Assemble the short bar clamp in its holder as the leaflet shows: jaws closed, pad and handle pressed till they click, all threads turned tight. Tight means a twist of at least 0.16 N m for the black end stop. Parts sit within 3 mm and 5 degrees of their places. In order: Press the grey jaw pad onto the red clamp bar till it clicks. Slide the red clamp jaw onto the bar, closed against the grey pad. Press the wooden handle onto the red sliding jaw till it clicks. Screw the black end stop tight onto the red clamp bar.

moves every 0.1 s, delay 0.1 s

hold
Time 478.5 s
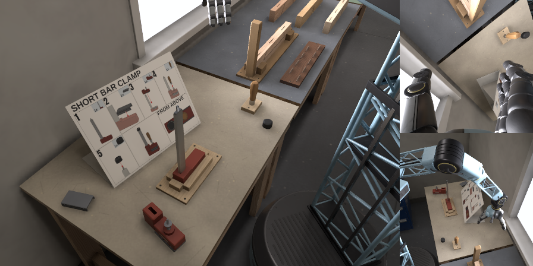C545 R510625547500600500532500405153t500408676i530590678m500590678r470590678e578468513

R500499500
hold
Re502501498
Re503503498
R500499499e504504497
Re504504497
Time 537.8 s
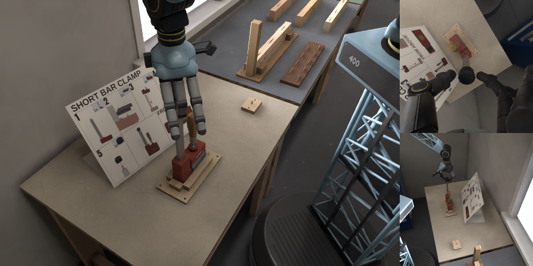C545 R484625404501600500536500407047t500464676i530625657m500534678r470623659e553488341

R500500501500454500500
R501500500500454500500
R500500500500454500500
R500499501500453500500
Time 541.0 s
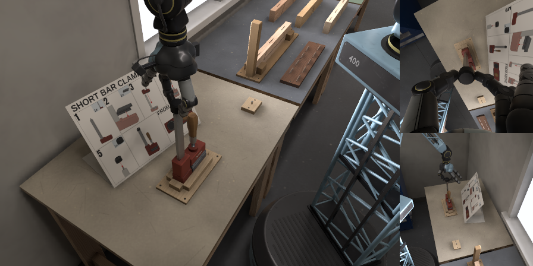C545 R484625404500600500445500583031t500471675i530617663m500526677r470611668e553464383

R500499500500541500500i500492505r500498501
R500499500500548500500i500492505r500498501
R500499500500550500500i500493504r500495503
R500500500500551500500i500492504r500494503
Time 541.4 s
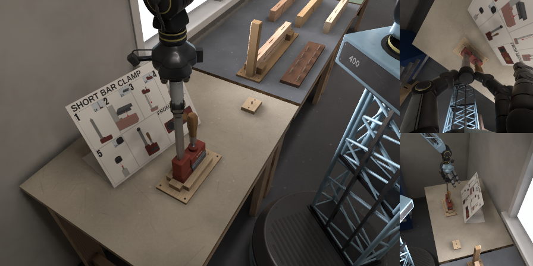C545 R484625404500600500498500600031t500471675i530607670m500526677r470608670e553467375

R500500500500550500500
R500499500500549500500i500494503r500495502
R500499500500548500500i500494503r500495503
R500500500500548500500r500494503
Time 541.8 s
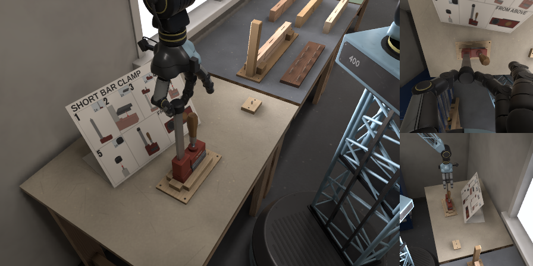C545 R484625404500600500567500574031t500472676i530599674m500526677r470602673e554471364

R500500500500548500500
R500499501500547500500
R500500501500546500500
R500500501500546500500r500498500
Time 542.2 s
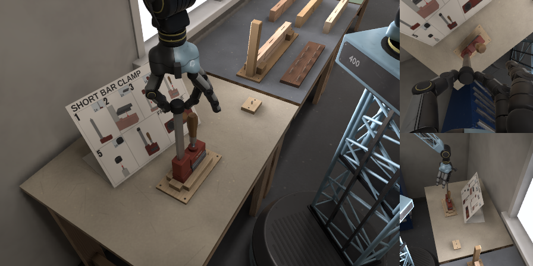C545 R484625404500600500599500513031t500472676i530595676m500526677r470596676e553478353

R500499500500546500500
R500500500500546500500
R500500501500546500500
R500499500500545499500
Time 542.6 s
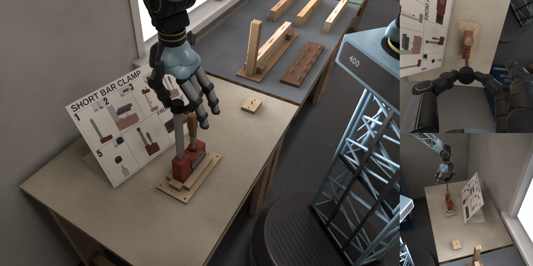C545 R484625404500600500584500446031t500472676i530595676m500526677r470594676e553486343

R500499500500544499500
R500500501500544500500
R500499501500544500500
R501499500500544500500
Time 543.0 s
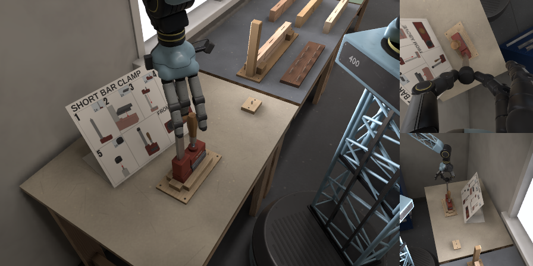C545 R484625404501600500533500406031t500472676i530595676m500526677r470594676e553494335

R500500500500545500500
R500499500500544500500
R500499500500543500500
R500500500500543500500
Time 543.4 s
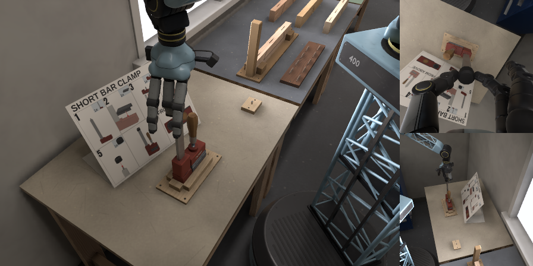C545 R484625404501600500468500405031t500472676i530595676m500526677r470594676e553502329

R500499500500543500500
R500499500499542500500e499518489
R500499500499542500500
R500499500500543500500
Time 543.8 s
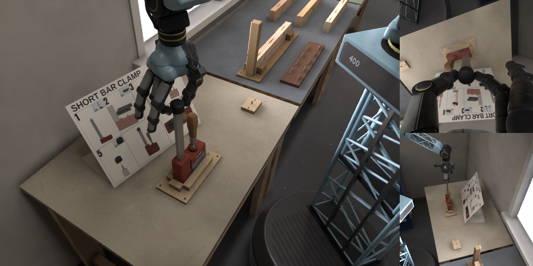C545 R484625404500600499418500443031t500472676i530595676m500526677r470594676e552509324

R500499500500542500500
R500499500500538500500
R500499500500531500500
R500499500500518500500
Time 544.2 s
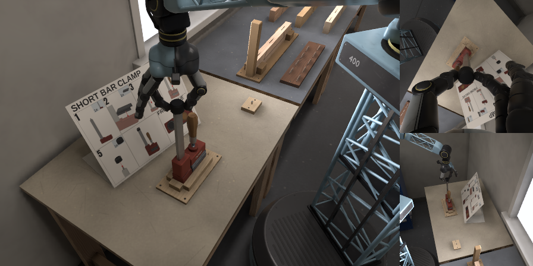C545 R484625404500600500400500501031t500472676i530595676m500526677r470594676e552516320

hold
hold
hold
hold
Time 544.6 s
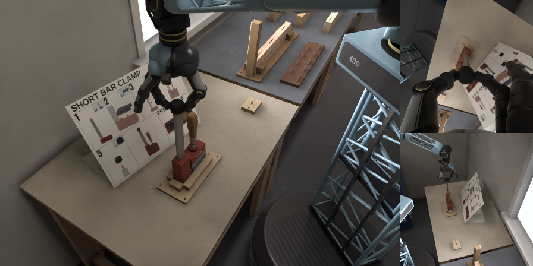C545 R484625404500600500401500517031t500472676i530595676m500526677r470594676e552517319

Rt500510497m500485495
R500499500500497500500t500503499m500496499
R500499500500490500500t500499500m500501500
R500499500500482500500
R500500500500471500500t500499500
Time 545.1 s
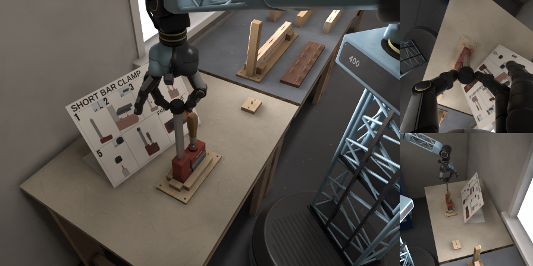C545 R484625404500600500400500507034t500470676i530595676m500527678r470594676e552516320

R500500501500462500500t500499500m500501500e499489507
R500500501500459500500t500497500i500502499m500503500r500502499
R500500500500458500500t500494500i500512493m500506500r500512494
R500499500500457500500t500495500i500517491m500505500r500517491
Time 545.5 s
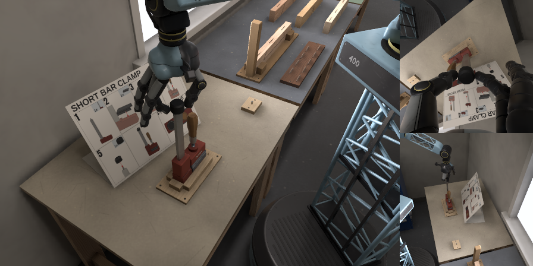C545 R484625404500600499411500453039t500468676i530596676m500530678r470595675e552511322

R500500500500457500500t500497500i500517490m500503500r500521488
R500500500501457500500i500516489r500514491
R500500500501457500500i500513490r500512491
R501499500500457500500i500510492r500508493e501485510
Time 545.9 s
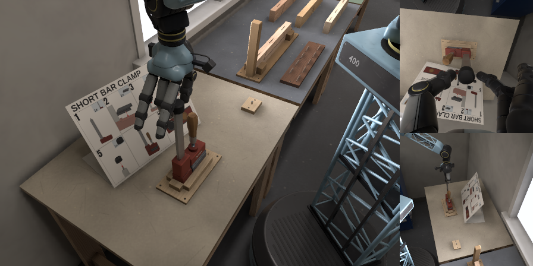C545 R484625404501600500458500409046t500464676i530616664m500534678r470617663e552504327

R500499500500457500500r500506495
R500500501500457500500r500504497
R500500500500456500500i500501499
R500500501500455500500i500501499
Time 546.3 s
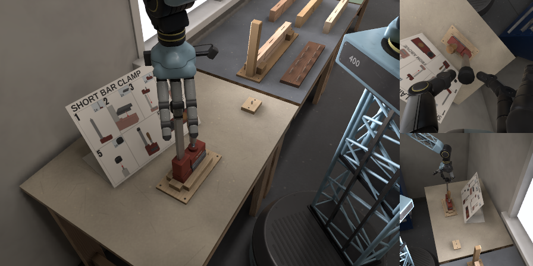C545 R484625404501600500521499402046t500464676i530624658m500534678r470625657e553497332

R500500500500455501500
R500499500500456501500
R500499500501455500500
R500500500501454500500
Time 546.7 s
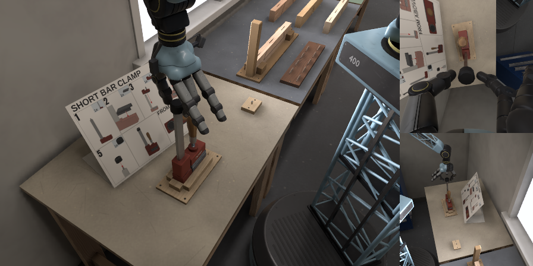C545 R484625404500600500577500437046t500464676i530624657m500534678r470625657e553489340

R500500500500454500500
R501499500500454500500
R501499500500454500500
R500500499500453500500
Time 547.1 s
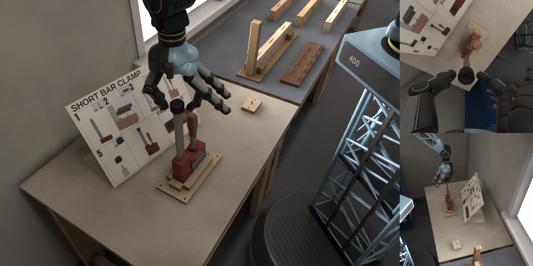C545 R484625404500600501600500501046t500464676i530624657m500534678r470625657e553481349

R500500500500452500500
R500500501500452500500
R501499500500452500500
R500499500500451500500
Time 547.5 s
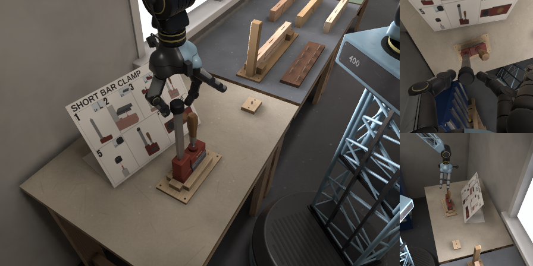C545 R484625404500600501574499567046t500464676i530624657m500534678r470625657e553474360

R500500500500451500500
R500500500500452500500
R500499500500451500500
R501499500500450500500
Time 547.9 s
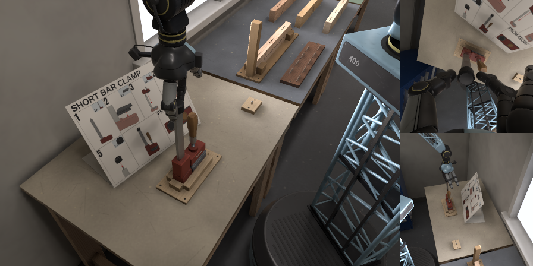C545 R484625404500600501510499599046t500464676i530624657m500534678r470625657e553468371

R500500500499454500500
R500500501499462500500
R500499500500475500500
R501499500500489500500
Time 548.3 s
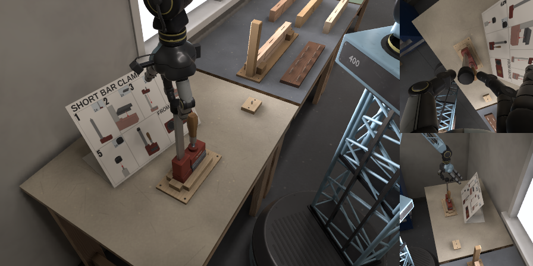C545 R484625404500600500449500586046t500464676i530624657m500534678r470625657e553465381

hold
hold
Rt500501500
Rt500504500m500496500
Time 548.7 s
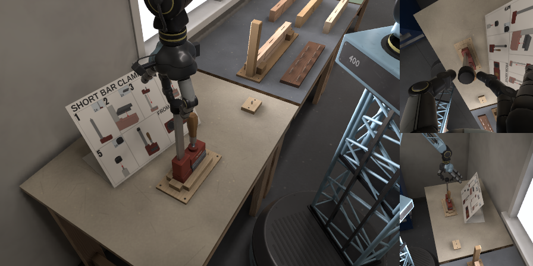C545 R484625404500600500445500584046t500464676i530624657m500534678r470625657e553464383

Rt500508500m500493500
Rt500510500m500490500
Rt500504500m500497500
Rt500504498i500498502m500495498r500499501
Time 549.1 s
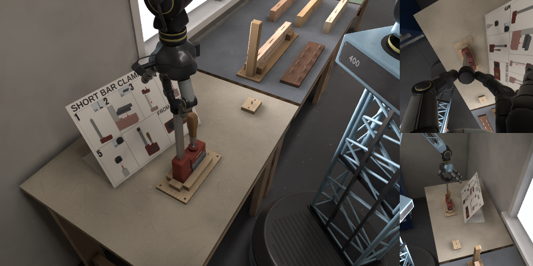C545 R484625404500600500445500584034t500470676i530624657m500527678r470625657e553464383

Rt500509496i500493506m500487495r500495504
Rt500514495m500478492r500491507
R500500500i500492506m500480493r500492507
R500500500500509500500t500514496i500492506m500479493r500492506
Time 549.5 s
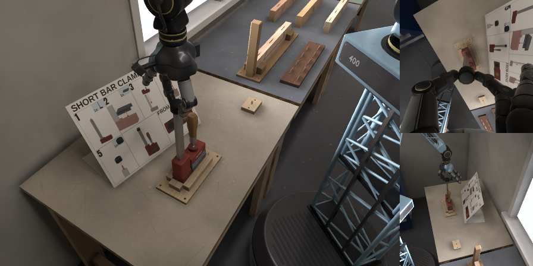C545 R484625404500600500446500584031t500471675i530619662m500526677r470618662e553464383

R500499500500522500500i500492506r500492506
R500499500500535500500i500492505r500492505
R500500500500544500500i500492505r500492505
R500500500500549500500i500492505r500492505
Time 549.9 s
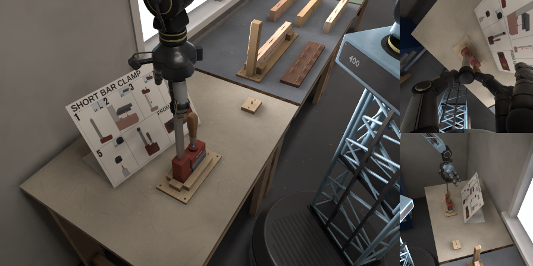C545 R484625404500600500481500598031t500472675i530609669m500526677r470609669e553466378

R500500500500551500500i500492505r500492505
R500500500500551500500
R500500500500550500500
R499500500501549500500
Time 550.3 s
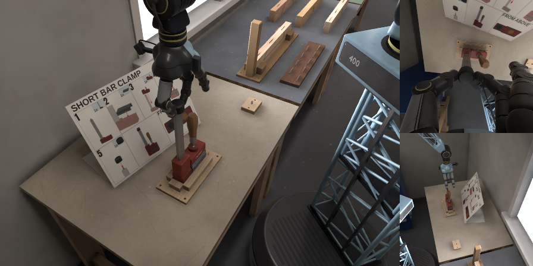C545 R484625404500600500553500585031t500472675i530601674m500526677r470601674e553470367

R500500501501548500500
R500500500500548500500
R500500501500548500500
R500500501500547500500
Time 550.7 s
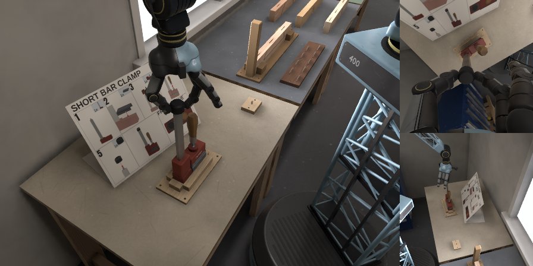C545 R484625404500600500596500528031t500472675i530600675m500526677r470600675e553476355

R500500501500546500500
R500500501500546500500
R500500501500546500500
R500500501500546500500
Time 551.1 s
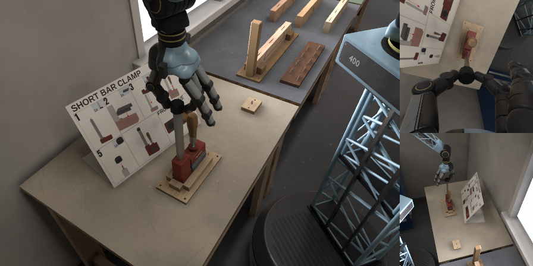C545 R484625404500600500592500460031t500472675i530600675m500526677r470600675e553484345

R501500501500545500500
R501499501500544500500
R500500501500544500500
R500500501500545500500e498521482
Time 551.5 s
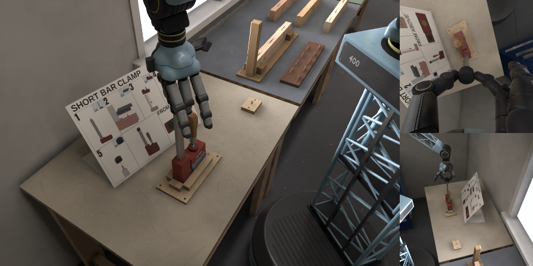C545 R484625404500600500546500411031t500472676i530600675m500526677r470600675e553492337

R501499500499545500500
R501500500499544500500
R500500501500544500500
R500499500500544499500
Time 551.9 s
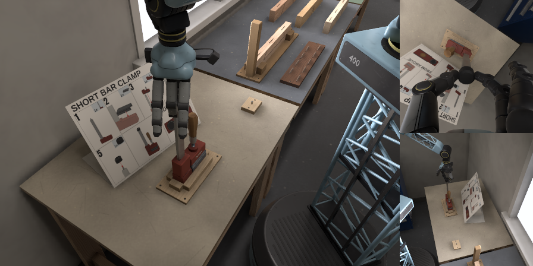C545 R484625404500600499482499402031t500472676i530600675m500526677r470600675e552500330

R501500500500543499500
R500500500500542500500e500518488
R500499500499543500500
R501500500499543500500
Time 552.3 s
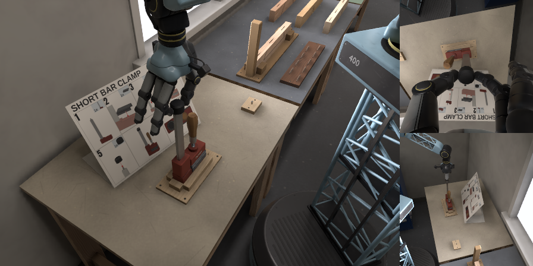C545 R484625404500600500426500433031t500472676i530600675m500526677r470600675e552508325

R500500500500543500500
R500499500500543500500
R500499500500540500500e500516491
R500500500499536500500
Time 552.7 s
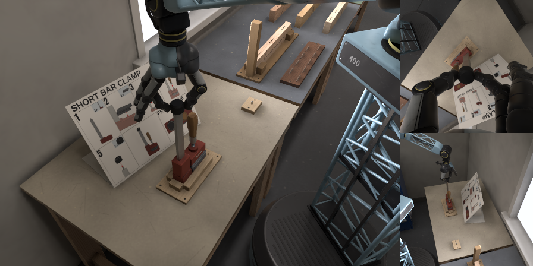C545 R484625404500600500400500490031t500472676i530600675m500526677r470600675e552514321

R500499500500526500500
R500499500500513500500
hold
hold
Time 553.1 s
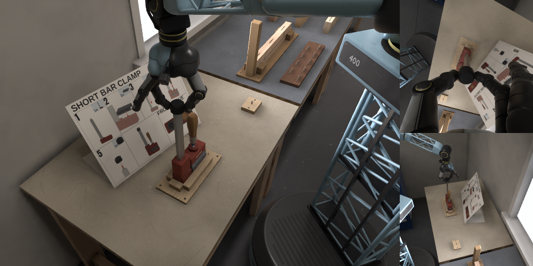C545 R484625404500600500402500522031t500472676i530600675m500526677r470600675e552518319

R500499500500498500500t500510497i500499500m500485495
R500499499500497500500t500504499m500495499
R500499500500490500500t500499500i500501500m500501500
R500500500500481500500i500501500
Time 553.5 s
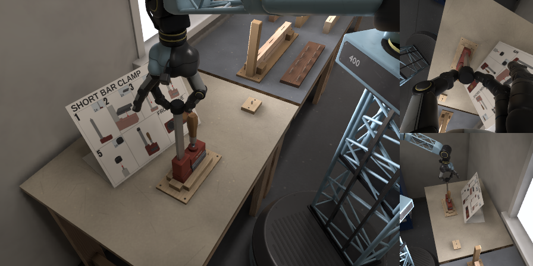C545 R484625404500600500402500518033t500471676i530599675m500527678r470600675e552518319

R500500500500471500500t500499500
R500500500500463500500t500499500m500500499e500489506
R500500501500459500500t500497500m500502500
R500500500500457500500t500495500i500508495m500505500r500508495
